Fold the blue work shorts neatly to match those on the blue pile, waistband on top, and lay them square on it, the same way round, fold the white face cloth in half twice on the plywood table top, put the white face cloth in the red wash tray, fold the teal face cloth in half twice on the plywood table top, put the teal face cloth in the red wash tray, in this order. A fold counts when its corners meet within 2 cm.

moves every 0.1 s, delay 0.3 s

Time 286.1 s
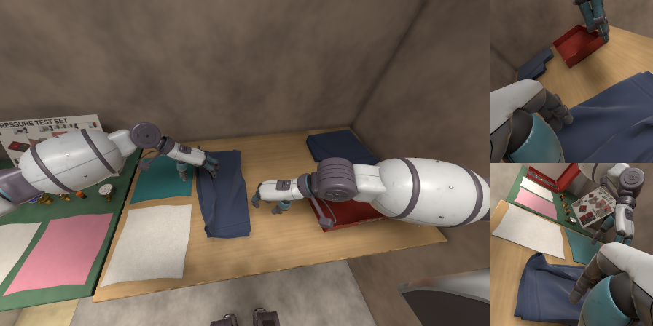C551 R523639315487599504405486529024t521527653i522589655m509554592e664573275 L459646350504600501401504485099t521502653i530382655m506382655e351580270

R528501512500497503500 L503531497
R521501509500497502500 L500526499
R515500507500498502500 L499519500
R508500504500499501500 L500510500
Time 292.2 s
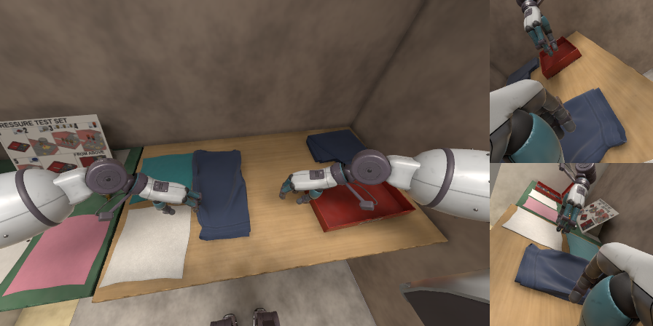C551 R545638323480598504404480520024t521527653i522589655m509554592e672557260 L450646314507600501402507484059t521482653i530402655m506403655e337570240

L514527490500502503500t501489499i500507499m500504499
L509523492500502502500t500498500i500501500m500501500e507511509
L506517494500501502500
L503509498
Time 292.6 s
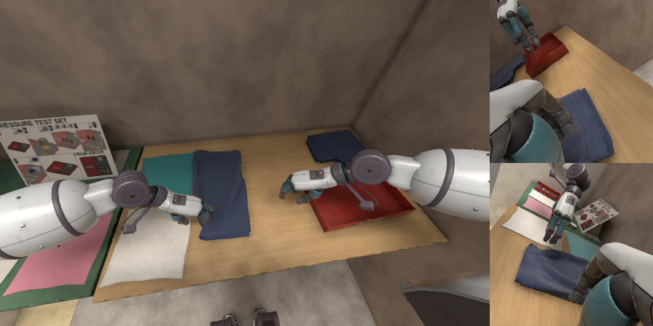C551 R545638323480598504404480520024t521527653i522589655m509554592e672557260 L460657308503600500401503487051t521478653i530407655m506407655e341578246

Lm500499500
Li500499500
hold
hold
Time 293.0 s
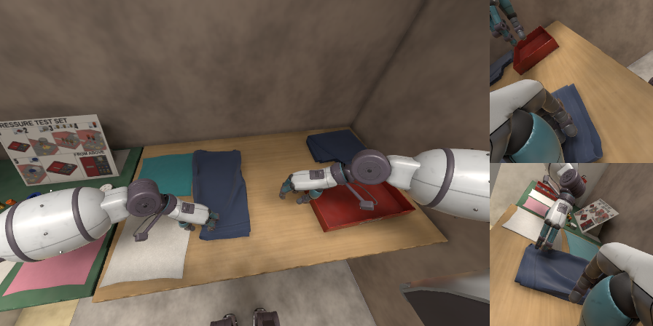C551 R545639323480598504404480520024t521527653i522589655m509554592e672557260 L462665306500600500401500489046t521476653i530409655m506408655e343582249

L500502500
L500503500
L500504500
L500504500
L500504500
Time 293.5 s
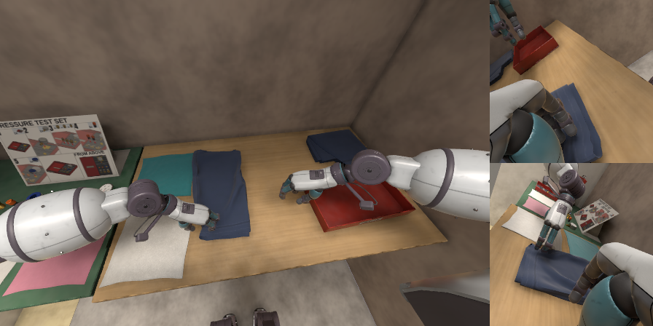C551 R545639323480598504404480520024t521527653i522589655m509554592e672557260 L462666306500600500401500489048t521476653i530408655m506408655e343582249

L500504500
L500504500
L500505499
L500505499
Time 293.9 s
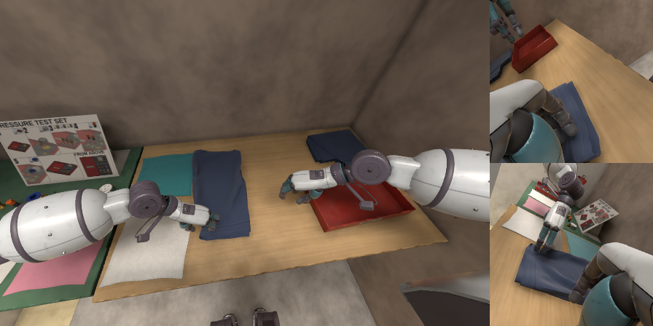C551 R545639323480598504404480520024t521527653i522589655m509554592e672557260 L462667306500600500401500488048t521476653i530408655m506408655e344583249

L500504500
L500504500
L500504500
L500505500
